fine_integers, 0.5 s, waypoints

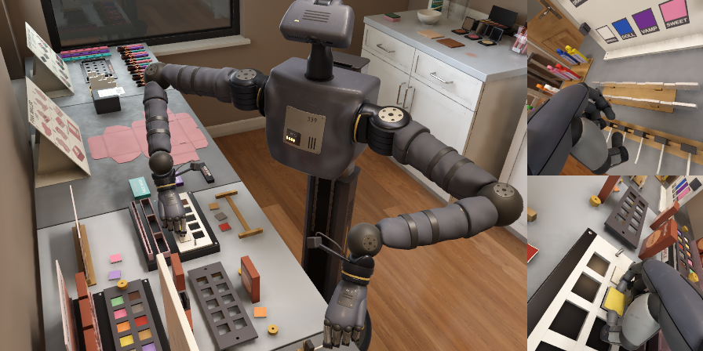R 359 -285 31, 0 0 -100, 56 83 0, 16, tips 17 25 106, 18 68 107, 6 45 65, -10 41 58, -22 41 52. L 538 329 164, 0 0 -100, -99 -17 0, 10, tips 17 -29 106, 17 -65 108, 6 -44 74, -10 -40 66, -22 -39 59. Base. Camera 1162 559 1019, -69 -46 -56, -56 83 1
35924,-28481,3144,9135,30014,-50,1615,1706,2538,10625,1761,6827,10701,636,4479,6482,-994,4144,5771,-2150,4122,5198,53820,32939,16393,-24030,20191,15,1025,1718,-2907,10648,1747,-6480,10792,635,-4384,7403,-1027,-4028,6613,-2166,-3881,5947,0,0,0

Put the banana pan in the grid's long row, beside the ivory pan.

35787,-28459,3037,9121,30018,-58,1246,1794,2741,10620,1761,6624,10690,638,4488,6484,-1040,4096,5840,-2116,4124,5186,53821,32958,16385,-24030,20191,14,1014,1710,-2906,10648,1741,-6442,10777,632,-4360,7371,-1031,-4033,6605,-2109,-3927,5925,5,0,-3
